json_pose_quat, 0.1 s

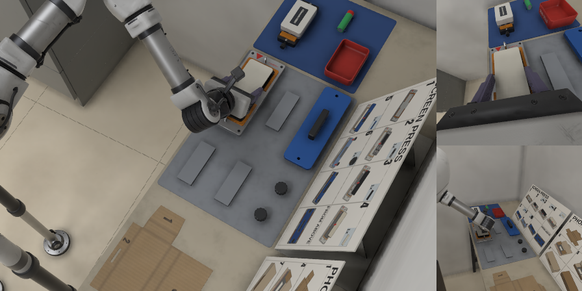R 781 -135 45, 74 30 -61, 38 -93 0, 65. Base. Camera 346 -746 1278, 21 38 -90, 81 -59 -6
{"arm": {"position": [0.781, -0.135, 0.045], "rotation": [0.084, -0.879, -0.173, -0.436], "gripper": 0.065}, "base": [0.000, 0.000, 0.000]}

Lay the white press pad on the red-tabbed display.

{"arm": {"position": [0.781, -0.135, 0.041], "gripper": 0.057}}
